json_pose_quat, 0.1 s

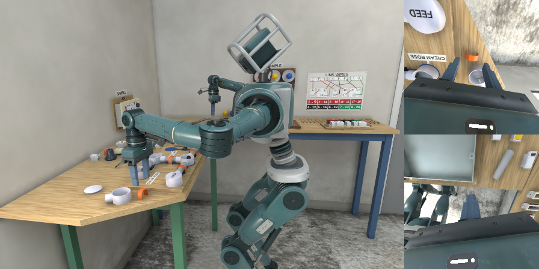R 326 -385 1003, 5 1 -100, 31 -95 0, 0. L 437 413 924, 0 0 -100, 15 99 0, 53. Base. Camera 59 1099 1277, 22 -94 -26, -98 -21 -4
{"right": {"position": [0.326, -0.385, 1.003], "rotation": [0.002, -0.987, -0.155, -0.027], "gripper": 0.000}, "left": {"position": [0.437, 0.413, 0.924], "rotation": [0.000, -0.074, -0.997, 0.000], "gripper": 0.053}, "base": [0.000, 0.000, 0.000]}

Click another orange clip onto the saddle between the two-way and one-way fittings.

{"left": {"position": [0.437, 0.413, 0.917]}}
